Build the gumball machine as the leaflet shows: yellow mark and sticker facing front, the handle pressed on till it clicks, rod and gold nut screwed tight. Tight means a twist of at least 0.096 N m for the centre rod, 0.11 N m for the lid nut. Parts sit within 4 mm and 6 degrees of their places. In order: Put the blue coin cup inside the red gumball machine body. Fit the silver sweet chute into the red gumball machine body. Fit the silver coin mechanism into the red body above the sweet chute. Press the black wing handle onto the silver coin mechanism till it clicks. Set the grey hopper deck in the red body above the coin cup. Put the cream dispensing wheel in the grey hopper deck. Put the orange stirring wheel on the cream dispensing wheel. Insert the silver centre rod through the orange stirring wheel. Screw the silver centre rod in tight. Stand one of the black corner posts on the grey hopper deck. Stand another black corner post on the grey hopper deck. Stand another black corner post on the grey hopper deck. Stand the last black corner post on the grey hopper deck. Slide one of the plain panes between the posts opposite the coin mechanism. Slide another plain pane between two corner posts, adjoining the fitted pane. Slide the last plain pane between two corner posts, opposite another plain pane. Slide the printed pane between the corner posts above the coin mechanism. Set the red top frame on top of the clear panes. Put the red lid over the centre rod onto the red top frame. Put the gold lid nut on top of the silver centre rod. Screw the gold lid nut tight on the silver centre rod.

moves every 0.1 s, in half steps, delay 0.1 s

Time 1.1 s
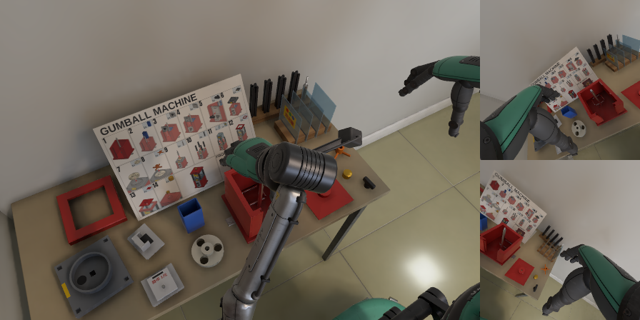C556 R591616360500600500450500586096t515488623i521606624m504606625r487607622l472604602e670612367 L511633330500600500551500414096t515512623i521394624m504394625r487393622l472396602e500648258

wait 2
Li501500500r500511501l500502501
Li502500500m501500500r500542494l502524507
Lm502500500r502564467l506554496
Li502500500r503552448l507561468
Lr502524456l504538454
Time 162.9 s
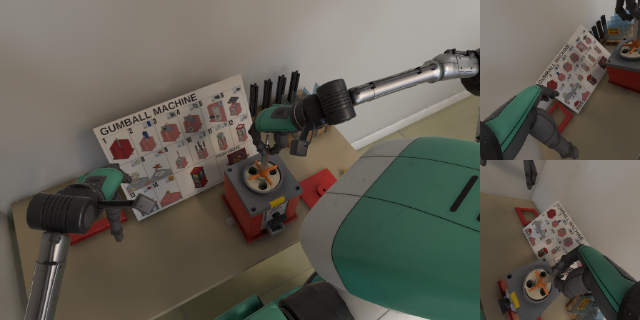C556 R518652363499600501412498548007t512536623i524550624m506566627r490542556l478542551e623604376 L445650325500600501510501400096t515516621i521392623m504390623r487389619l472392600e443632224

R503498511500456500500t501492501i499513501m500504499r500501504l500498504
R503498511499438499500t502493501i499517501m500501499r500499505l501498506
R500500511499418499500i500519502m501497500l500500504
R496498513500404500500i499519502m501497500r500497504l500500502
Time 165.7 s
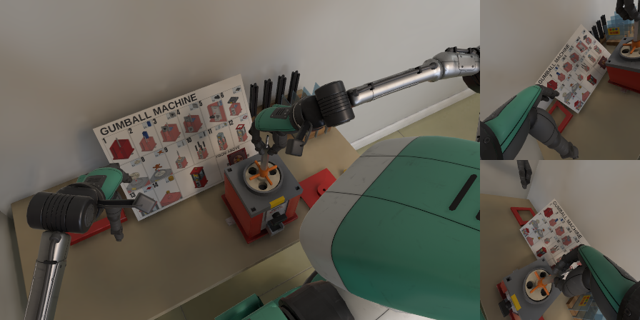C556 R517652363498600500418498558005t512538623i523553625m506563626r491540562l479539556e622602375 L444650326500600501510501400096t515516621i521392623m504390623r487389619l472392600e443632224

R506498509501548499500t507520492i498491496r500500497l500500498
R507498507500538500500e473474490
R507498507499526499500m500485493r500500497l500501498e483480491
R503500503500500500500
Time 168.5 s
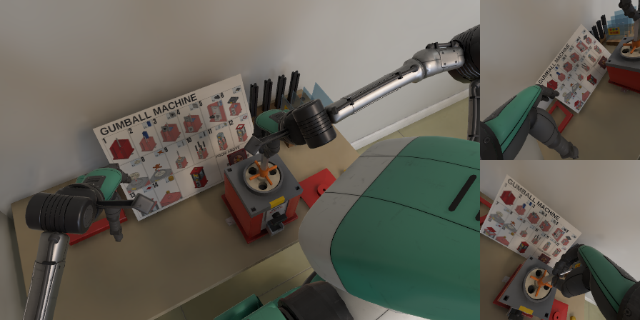C556 R517652362499600501454499589007t517536623i524552624m505565626r490543556l478542551e609593372 L444650326501600501510501400096t515516621i521392623m504390623r487389619l472392600e443632224

R508498509500434500500t499493501i500517501m501503500r500497505l501498506e561540513
R507500507499416499500t499496501i499514501m501499500r500499506l500499503e566550513
R503500500499406499500i499505501m501497500e559558515
R499498499500400500500i499498500r500500504l501499503
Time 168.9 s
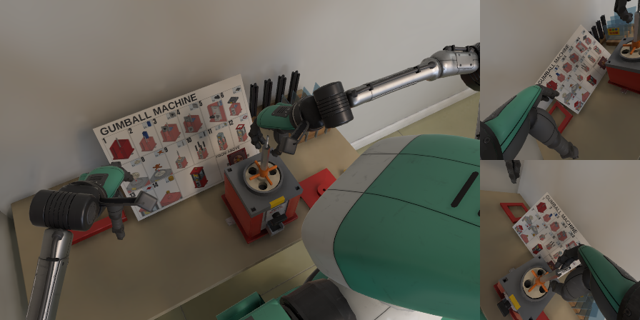C556 R519652364500600501417500556027t516528624i524571625m506569626r490540562l478540556e620601375 L445650326500600501510501400096t515516621i521392623m504390623r487389619l472392600e443632224

R499498499499400501500i500495500m500498500
R500500500499400501500r500500502l501499503e510550516
R499500501499398501500
R499498501499398501500i500499500l500500501
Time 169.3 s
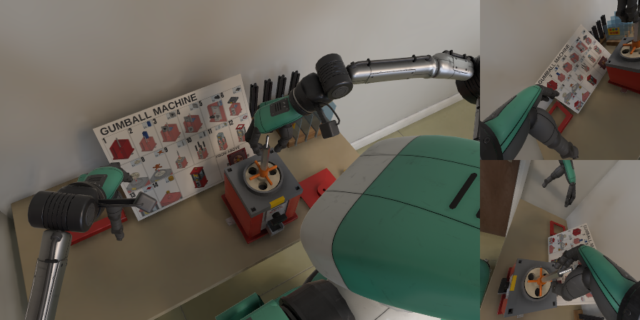C556 R519652364500600502401500489024t515527624i524567625m506566625r490540565l479539559e626612378 L445650326500600501510501400096t515516621i521392623m504390623r487389619l472392600e443632224

R497496500497414503500e460532520
R499498499497450503500
hold
hold
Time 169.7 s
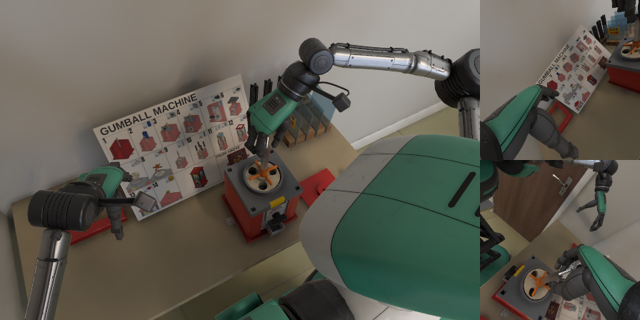C556 R518652364499600501418499443024t515527624i524566625m506566625r490540566l479539559e620618381 L445650326500600501510501400096t515516621i521392623m504390623r487389619l472392600e443632224

hold
R497500500500504500500t500504500i500496500m500495500
R497500500497508500500t500505500
R499500499497512500500i500496500m500495500
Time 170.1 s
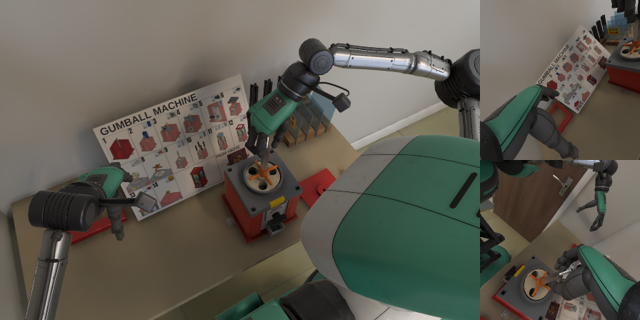C556 R518652364499600501417499444020t515529624i524564625m506564626r490540566l479539559e619618381 L445650326500600501510501400096t515516621i521392623m504390623r487389619l472392600e443632224

R501500499500518500500t499505500i500496500m500494500
R501498499500532500500t499504500i500496500m500499500
R501500499500546500500t500504500i500496500
R503500500500566500500t501500500i500495500e530468482
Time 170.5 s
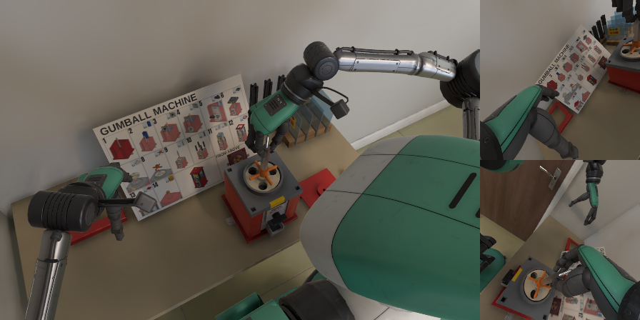C556 R518652364499600500408499460012t515534625i524560625m506562626r490540566l479539559e622618381 L445650326500600501510501400096t515516621i521392623m504390623r487389619l472392600e443632224

R503500500500582500500t501500500i500495500
R501498499500576500500i500494500
R500498500500562500500i499493499
R500500503500554500500t500505498i499496498m500496498
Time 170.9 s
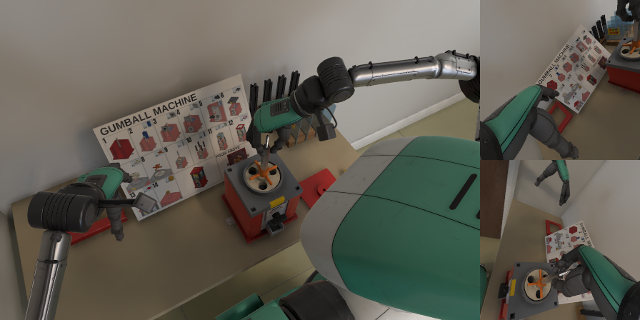C556 R518652363498600500401498510011t515534625i525557626m506563626r490540566l479539559e626611377 L445650326500600501510501400096t515516621i521392623m504390623r487389619l472392600e443632224

R501500504500552500500t501514495i498493496m500492496r500500498l500500498
R503500503500552500500t502522492i497489495m499488495r500500497e483464489
R503498503500552500500t503523491i496488495m499487494l501500497
R503498503501552499500r500500497l501501497
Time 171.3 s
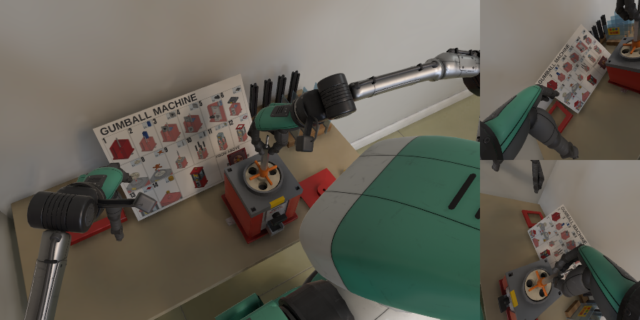C556 R518652363498600500411498546006t514537623i525554625m506562626r490540564l479539558e624605375 L445650326500600501510501400096t515516621i521392623m504390623r487389619l472392600e443632224

R503498506501552499500i497490496m499486494r500500497
R504498507499552499500m499485493l500500498
R507498507499550499500t508521492m499484493r500500497l500500498
R507498507501534499500
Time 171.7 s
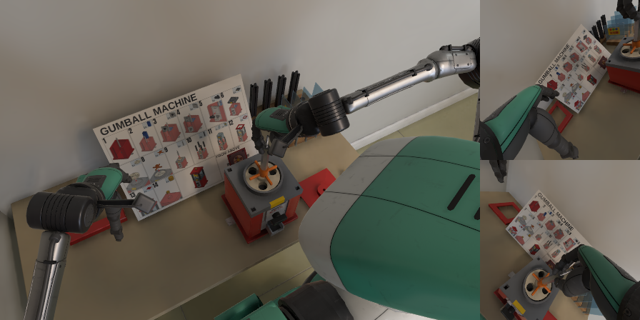C556 R517652363498600500433499574005t511538623i524552624m506563626r490540560l479540555e617598374 L444650326500600501510501400096t515516621i521392623m504390623r487389619l472392600e443632224

R504498507501514499500i497492497r500501497l500501498
hold
R503500503500500500500t510521492l500501498
Rr499501499
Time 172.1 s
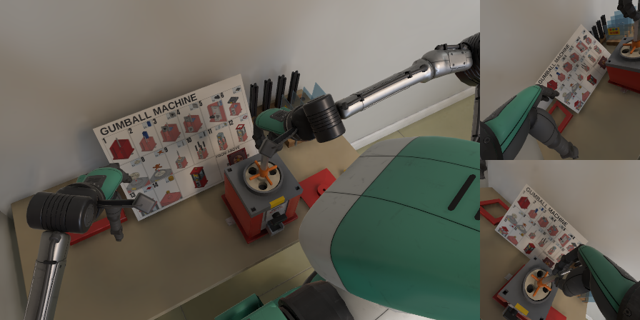C556 R517652363498600501441498580004t511538623i524552625m506562626r491541557l479540552e614596373 L445650326500600501510501400096t515516621i521392623m504390623r487389619l472392600e443632224

hold
Rt511521491r499501499l500501499
hold
R504500504t509516494i498495497m499488494r500501499
R507500507499496499500t503505498i499498499m500496498r500500501
R508498511497492497500t500499500i500501500m500501500l500499501
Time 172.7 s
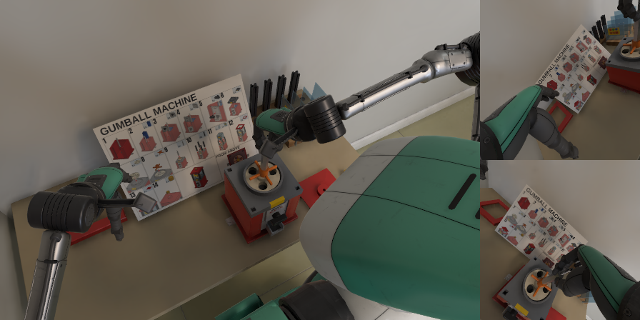C556 R517652363497600501440497580004t511538623i524552624m506562626r490542556l478542551e614596373 L445650326500600501510501400096t515516621i521392623m504390623r487389619l472392600e443632224

R508498511497490497500t500499500i500501500r500499501
R508498511500488497500t500498500i500502500m500502500
R507500510501480499500t500498500i500503500m500502500
R507500510500472500500t501494500i500507500m500505500r500500501l501500501
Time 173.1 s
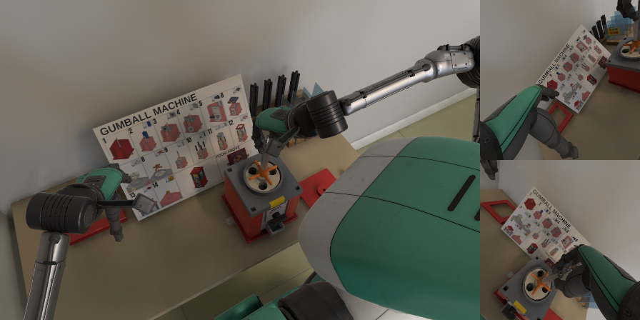C556 R518652363499600501433499574009t511536623i525555625m506565626r490541557l478541552e616598374 L444650325501600501510501400096t515516621i521392623m504390623r487389619l472392600e443632224

R507500507499456499500t502493501i500512500m500505500r500498503
R506500506499440499500t503494501i500512500m500502500r500499506l501499505e541536507
R503500503500420500500t503496501i497510500m500498500e542544509
R500500500500404500500i498504500m500497499r500500503l500499503
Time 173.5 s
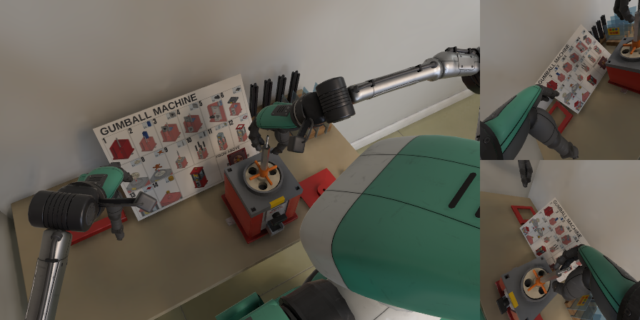C556 R519652364499600501412499547024t513529624i525567625m506569626r490540562l479540555e622603375 L445650326500600501510501400096t515516621i521392623m504390623r487389619l472392600e443633224

R500498500499398501500i499498500r500500502l500500502
R499500501499396501500r500500502l500500502
R499498501499394501500t501500500r500500502e469544522
R499498501499402501500r500500502l500500502
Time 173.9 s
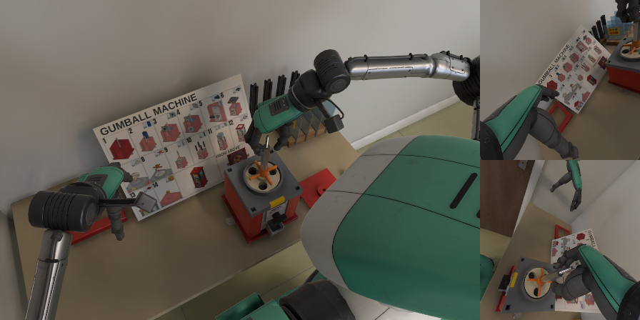C556 R519653365500600501403500477024t514527625i524567625m506566625r490540565l478540558e625614379 L445650326500600501510501400096t515516621i521392623m504390623r487389619l472392600e443632224

R499498499497436503500
hold
hold
R501498499500500500500l501499500
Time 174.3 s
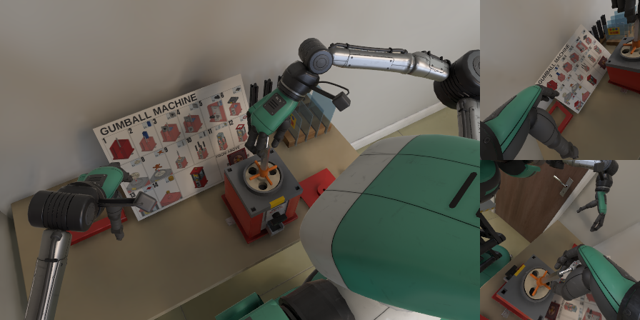C556 R518653365499600500418499443024t515528625i524567625m506566625r490540566l478540559e619619382 L445650326500600501510501400096t515516621i521392623m504390623r487389619l472392600e443632224

Rt500503500i500499500m500498500
R497498497500504500500t500505500i500496500m500496500
R496498496500508500500t500505500m500496500
R499498496500512500500t500505500i500496500m500496500
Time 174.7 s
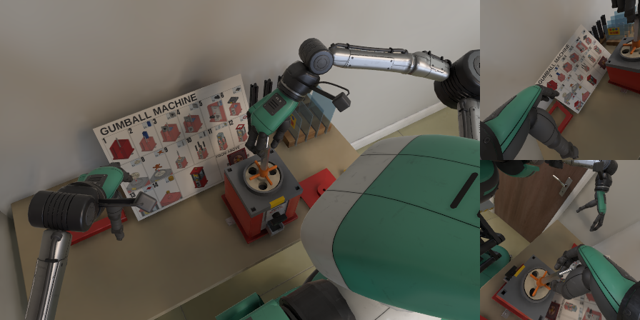C556 R518652364499600500417499444018t515531625i524565625m506564625r490540566l479539559e619619382 L445650326500600501510501400096t515516621i521392623m504390623r487389619l472392600e443632224

R501498499500518500500t500505500i500496500m500496500
R500498500500530500500t500505500i500496500m500496500e518482490
R500500500500546500500t500501500i500496500m500501500
R501500499500568500500i500496500
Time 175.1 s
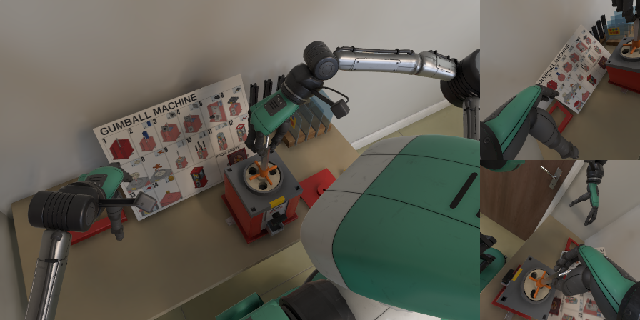C556 R518652364499600500409499459011t515534625i524560625m506562626r490540566l479539559e621617381 L445650326500600501510501400096t515516621i521392623m504390623r487389619l472392600e443632224

R501500499500582500500t500500499i500496500m500500499
R501500499500576500500t501508498i499499500m500495499r500500499
R501500501501562501500t502517495i498495498m500491497r500500497l500501498e504464484
R500500503500554500500t503524491i498491496m499487495l500500497
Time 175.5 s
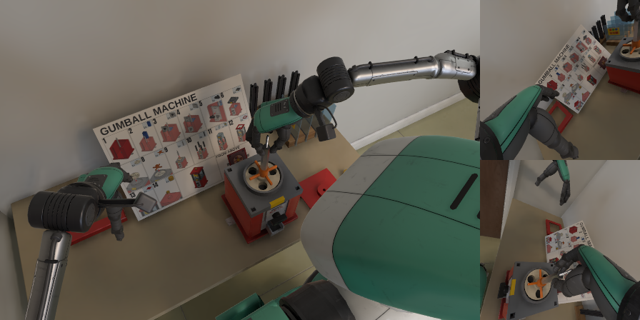C556 R518652363499600501401499511010t515536624i524558626m506562626r490540566l479539559e626611377 L445650326500600501510501400096t515516621i521392623m504390623r487389619l472392600e443632224

R500500503500554500500t502521492i498490496r500500497l501500497
R501500504500554500500t503522491i498490496m499486494r500500497l501501498
R501498504500552500500r500500497l501501498
R503498506500552500500r500500497l500500498e472464488
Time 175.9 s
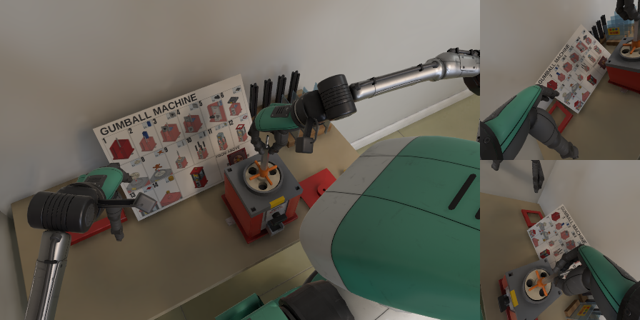C556 R518652363498600501411498546006t513538624i523556625m506563626r490540562l479540556e624604375 L445650326500600501510501400096t515516621i521392623m504390623r487389619l472392600e443633224

R503500506500554500500t506522491i498493497m499485493r500500497l500500498
R504498507499554499500
R506498509499552499500t509522491i499495498m499483492r500501497l500501498
R506498509500540497500
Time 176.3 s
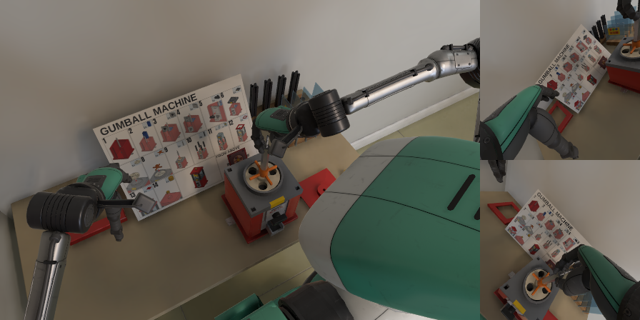C556 R517652363498600500434499575005t510539623i523554624m506563626r490540559l479540553e617597373 L444650326500600501510501400096t515516621i521392623m504390623r487389619l472392600e443633224

R506498509501528499500
R506498509501520499500t511521491r500501499l500501499e483484491
R506496509499520499500e486484491
R503500503500498500500e501502501
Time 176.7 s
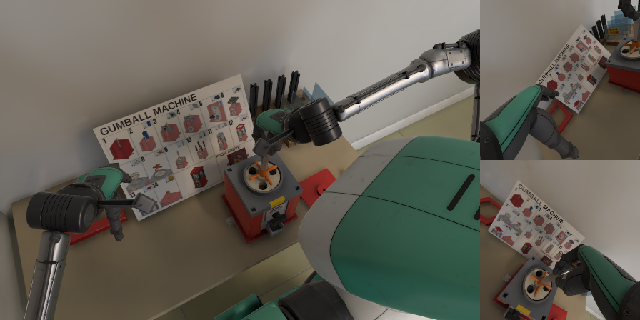C556 R517652363498600501449498586004t509539623i524553624m507563626r490541557l478541552e612593372 L444650326500600501510501400096t515516621i521392623m504390623r487389619l472392600e443633224

Rt513521491i498497498r499501499
hold
Rt514521491m498482491r499501499l500500499
R504500504499502499500
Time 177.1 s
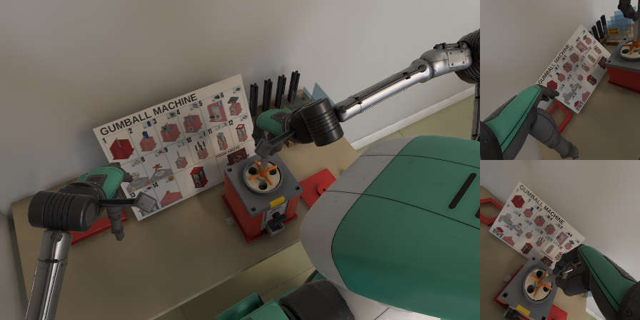C556 R517652362498600501447497584004t510540623i524553623m507563626r490542556l478542551e612594372 L445650326500600501510501400096t515516621i521392623m504390623r487389619l472392600e443633224

Rt512518493i499497499m499484493r500501500
R506498509499498499500t506507498i499498500m501494498
R507498513497494497500t500499500i500500499m502501500r500499500l500500501
R507498513497490497500t500499500i500501500m501502500r500499500
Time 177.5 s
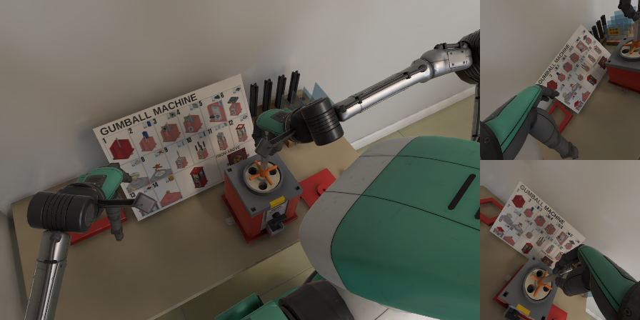C556 R518652362498600501445498584004t510539623i524554624m506563626r490543556l478542551e612594372 L445650326500600501510501400096t515516621i521392623m504390623r487389619l472392600e443633224

R508498511499488499500t500498500i500502500m501502500
R507498510500482500500t500498500i500503500m500503500
R507500510500476500500t501495500i500506500m500505500
R506500509499460499500t503492501i499510501m500506500r500498503l500500501
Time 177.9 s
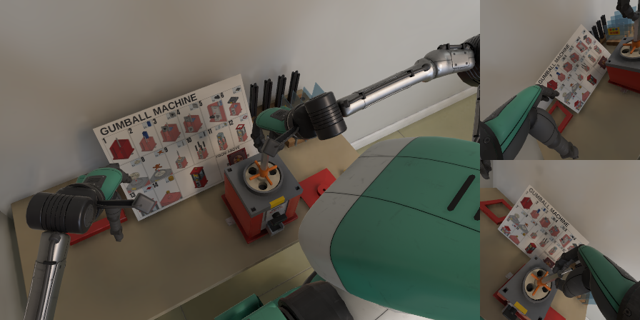C556 R518652363498600500436499577010t509536623i525556624m507566626r490542556l478542551e615596373 L444650326501600501510501400096t515516621i521392623m504390623r487389619l472392600e443633224

R504500507500444497500t504492501i499511502m500502500r500499506l501498503e541534510
R504500504500424500500t504495501i498510502m500498500l502497504e548548512
R503500500500406500500i499504500m500496499r500500503l501498505
R500498500499396501500t502499500i500499500r500500502
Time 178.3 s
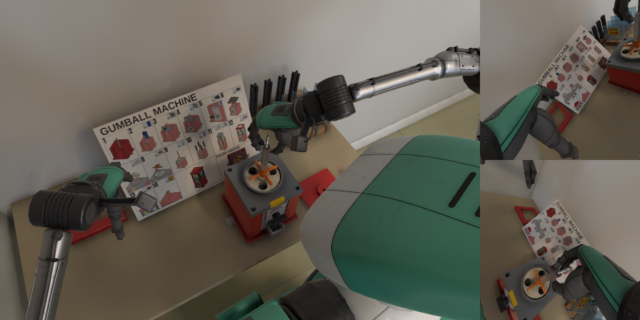C556 R519652364500600501409499542025t514528624i524569626m507568626r490540562l479539555e623603375 L445650326500600501510501400096t515516621i521392623m504390623r487389619l472392600e443633224

R497500500499394501500i500497500r500500502l500500503e504568524
R499500501499394501500r500500502
R499500501499392501500r500500502l501500502
R497496500499416501500r500500502
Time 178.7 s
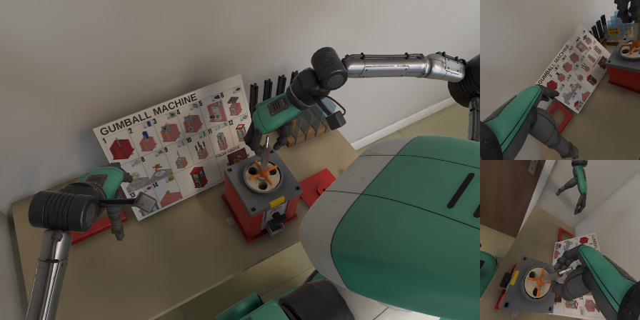C556 R519653365500600501405500469024t515528624i524566626m507567625r490540564l479539558e624616379 L445650326500600501510501400096t515516621i521392623m504390623r487389619l472392600e443633224

R499498499499458501500l500500501
R500498497499488501500
hold
Ri500499500
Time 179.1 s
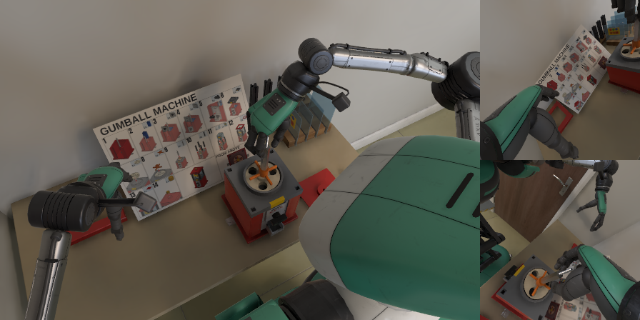C556 R518652364499600501418499443024t515528624i524566626m507567625r490540566l478539560e619621382 L445650326500600501510501400096t515516621i521392623m504390623r487389619l472392600e443633224

R500500500499502499500t500504500i500494500m499496500
R500500497497504500500
R499498496499510501500t500504500i500494499m500496500
R500498497500514500500t500504500i500494499m500496500
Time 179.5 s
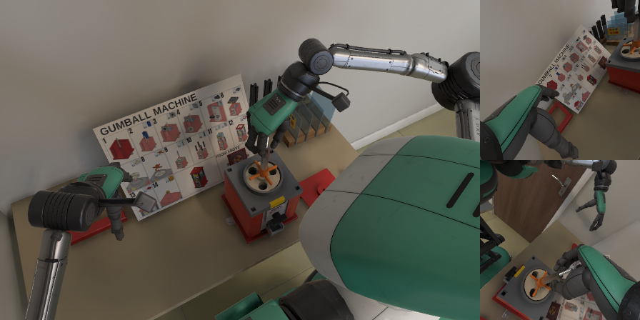C556 R518652364499600499416499445016t515531624i524561626m506563625r490540566l478539560e619621382 L445650326500600501510501400096t515516621i521392623m504390623r487389619l472392600e443633224

R500498500500526500500t500504500i500495500m500496500
R501500499500538500500t500504500m500500501e523484492
R501500499500558500500t500504500i500500501m500501500
R501500499500578500500t501505498i499498499m500496498
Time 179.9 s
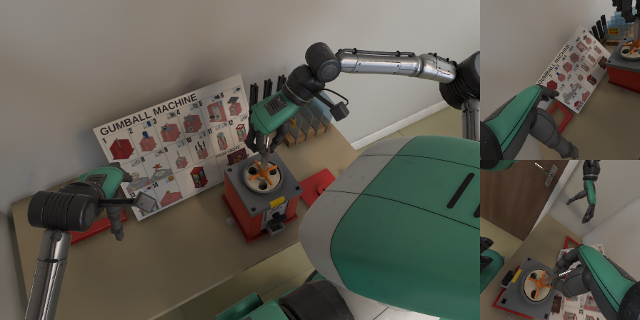C556 R518652364499600500406499465011t515534625i524557626m506562626r490540566l478539560e622619381 L445650326500600501510501400096t515516621i521392623m504390623r487389619l472392600e443633224

R503500500500580500500t502514495i498494497m500490496r500500497l501501498e521462482
R500500500500568500500t504521491i498489495m499486494
R500498503500558500500m499485494r500500497l501501497
R500498506500552500500t502518493m499484493r500500497l501500497
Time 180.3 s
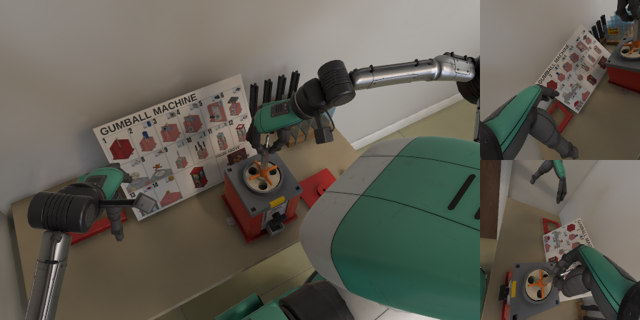C556 R518652363499600500401499516005t515538623i523553624m506562626r490540563l479540558e626612378 L445650326500600501510501400096t515516621i521392623m504390623r487389619l472392600e443633224

R501498504500552500500e486466491
R503498506500552500500t503518493i498495498r500500497l500500498
R503498506500552500500t504519492m498483492r500501497l500500498
R504498507500554500500m498482492l500500498
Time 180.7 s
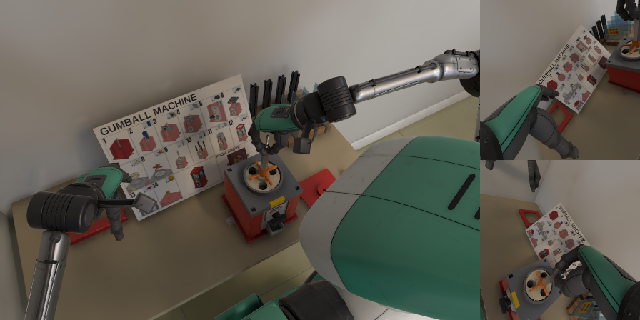C556 R518652363498600500413498550004t513539623i523551623m507563626r490540560l479540555e623606376 L444650326500600501510501400096t515516621i521392623m504390623r487389619l472392600e443633224

R506498509500554497500
R507498510500554497500t508519493i499497499m499481491r500501498l500501498e459464490
R507498510500542497500t510519492m499482492e470470490
R504500501500486500500i500499500m498481491r500501498e510512504
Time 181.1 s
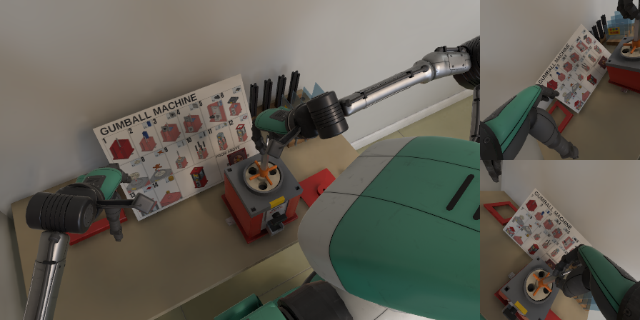C556 R517652362498600500436498577003t510539623i523549623m507564626r490541558l479540553e616600375 L444650326501600501510501400096t515516621i521392623m504390623r487389619l472392600e443632224

Rt512520492m498479490r500501499l500501499
hold
hold
hold
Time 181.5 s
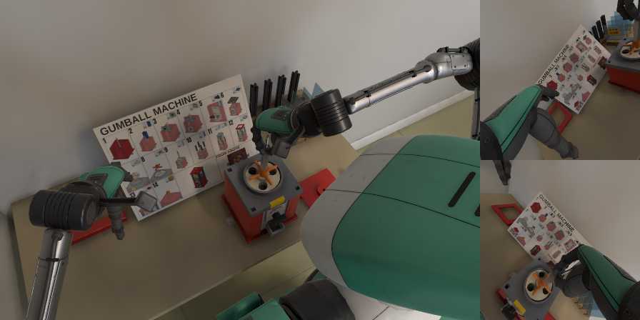C556 R517652362497600500429498570003t511539623i523550623m509564626r490542556l478541551e617601375 L445650326500600501510501400096t515516621i521392623m504390623r487389619l472392600e443633224

R506500509500496497500t507512496m498487495
R508500511500492497500t501502499i499500500m499498499
R507500513500490497500t500499500i500501500m500501500
R507500513500488497500t500499500i500502500m500501500
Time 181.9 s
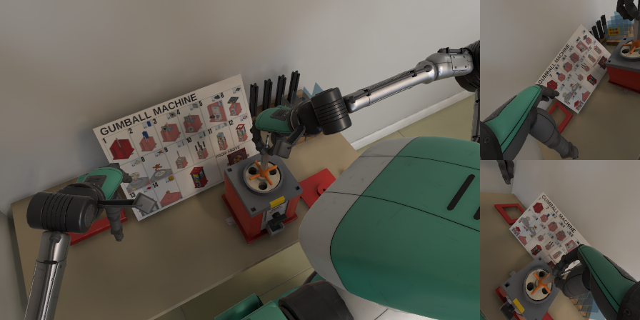C556 R518652362498600501426498567005t511538623i523550624m508565627r490542556l478541551e618602375 L444650325501600501510501400096t515516621i521392623m504390623r487389619l472392600e443633224

R507500513500482497500t500498500i500503500m500502500
R506500511500474500500t500498500i500503500m500502500
R506500511500456500500t501493500i501511500m500506499r500499502l500499501
R504500510500440500500t502492501i501514501m499503499r500497503l501497503e532532504
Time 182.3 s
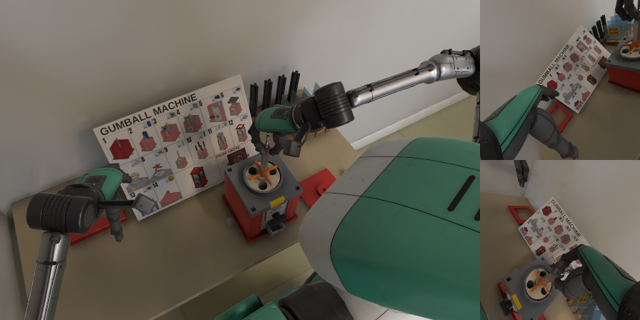C556 R518652362499600501416499554010t511535623i524553623m508568627r490542556l478541551e621604376 L445650325500600501510501400096t515516621i521392623m504390623r487389619l472392600e443633224

R503500511500426500500t503493501i501517502m498500499r500498506l501498505e528536506
R501500507500416500500i499513502m498496500r500499504l500499503
R499500501500412500500i498503501m499496500r500500503l500500502
R499498499499412501500i499497500r500500502l500500502
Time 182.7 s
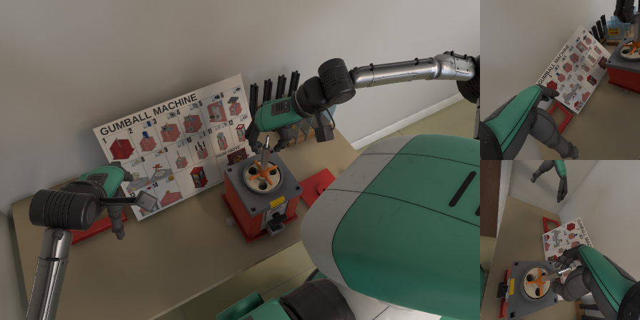C556 R519652365499600501400499502027t514528624i525571625m507568626r490540562l478539556e626612378 L445650326500600501510501400096t515516621i521392623m504390623r487389619l472392600e443633224

R499498499499412501500r500500502
R499498501499418501500i500497500r500500502e463526517
R499500501499446501500t501500500r500500502l501500502
hold
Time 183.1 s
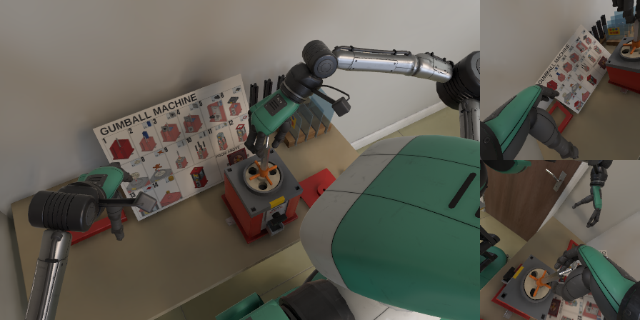C556 R518652364498600501416499446024t514527624i524567625m506566626r490540564l478539558e621619381 L445650326500600501510501400096t515516621i521392623m504390623r487389619l472392600e443633224

Rr500500502
Rl500500501
Rt500501501i500497500m500496500
R500500497500504500500t500503501i500495500m500494500
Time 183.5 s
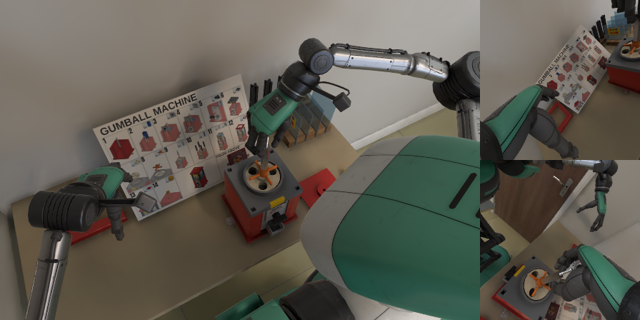C556 R518652364498600500418499443024t515528624i524566625m506566626r490540566l479539559e619620382 L445650326500600501510501400096t515516621i521392623m504390623r487389619l472392600e443633224

R499498496500508500500t500504500i500495500m500494500
R500498497500512500500t500506500i500495500m500494500
R501498499500518500500t500506500i500495500m500500499
R501500499499530499500t500505500i500495500
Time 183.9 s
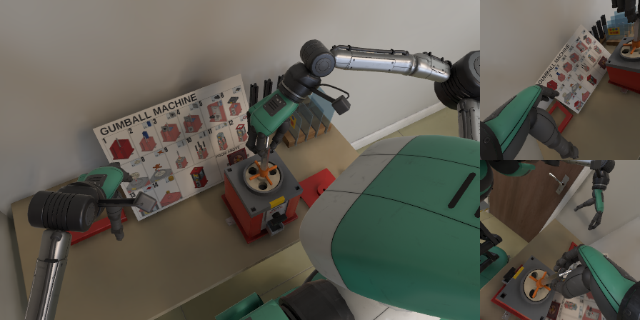C556 R518652364498600500414499448013t515532625i524560625m507561626r490540566l479539560e620620382 L445650326500600501510501400096t515516621i521392623m504390623r487389619l472392600e443633224

R501500501499546499500i500495500
R501500499500568500500t500500499i500495500e531470483
R501500499500582500500i500494500
R501498499500576500500t501507498i499497499m500497499
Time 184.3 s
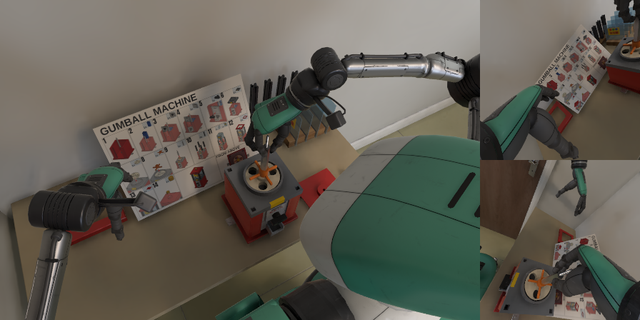C556 R518652364499600500401499485011t514534625i524556626m507564626r490540566l479539560e624616380 L445650326500600501510501400096t515516621i521392623m504390623r487389619l472392600e443633224

R501498501500562500500t502516495i498493496m499492497r500500498l500501498
R501500501500554500500t503524491i497490494m499488495r500500497l501500497
R501500504500552500500t502520493l501500497e487466490
R500498506500552500500t503520492m499486494r500500497l501500497
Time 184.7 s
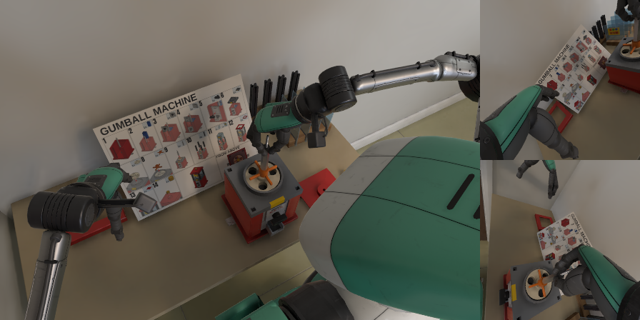C556 R518652363499600500404499529003t514539623i524552624m506563625r491540564l479539557e626610377 L445650326500600501510501400096t515516621i521392623m504390623r487389619l472392600e443633224

R500498506501552499500r500500497
R501498507501552499500i498494498l500500498
R503498509500550500500t506520492i498496499m499484493r500500497l500500498
R504498510500540500500
